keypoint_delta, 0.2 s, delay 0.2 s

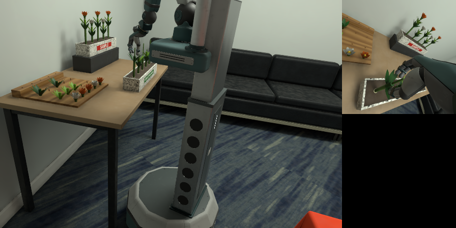R -187 289 1424, 2 100 1, -66 1 75, 43, tips 15 18 124, 24 76 125, 7 75 125. Base. Camera 1281, 5 43 90, 99 -11 0

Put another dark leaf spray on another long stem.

R480484495495500505500500493t500503500i500497500m500497500 B500500500
